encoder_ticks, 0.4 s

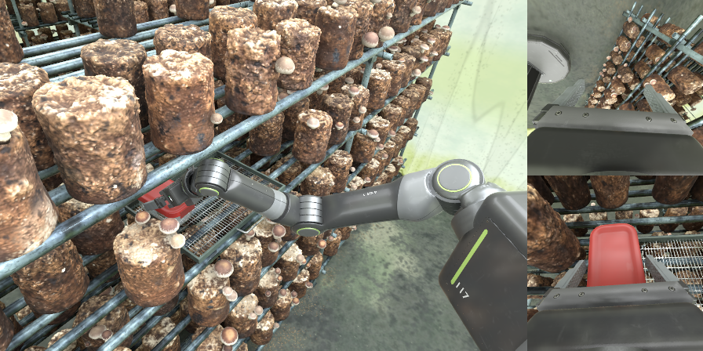R joints 49 27 78 -8 -89 38, 731 -443 1244, 57 -52 -64, -67 -74 1, 110. L joints 41 23 75 -133 103 -102, 638 247 1095, 15 -41 -90, 89 -35 30, 110. Torso joints 901. Camera 618 259 1850, -15 -77 -61, -99 14 7
2605,2353,2937,1960,1034,2476,110,2511,2308,2904,535,3221,891,110,901

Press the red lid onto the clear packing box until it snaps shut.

2622,2358,2941,1963,1014,2469,110,2511,2308,2905,535,3221,891,110,901
